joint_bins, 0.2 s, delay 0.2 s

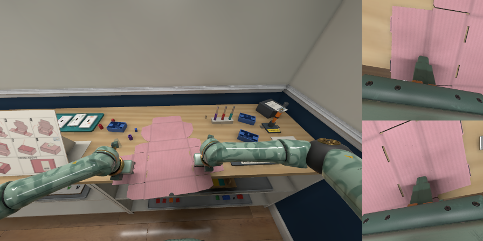R joints 70 34 -96 113 73 -94 113, 427 -121 17, 27 -1 -96, 0 -100 1, 0. L joints 43 54 -66 122 68 -95 91, 406 234 17, 27 -1 -96, -1 -100 1, 0. Torso joints 330. Base. Head -2 43. Camera 151 -3 572, 73 -3 -68, -3 -100 0

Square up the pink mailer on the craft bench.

134 128 132 121 136 135 104 0 128 128 128 128 128 128 128 0 128 128 128 128 128 128
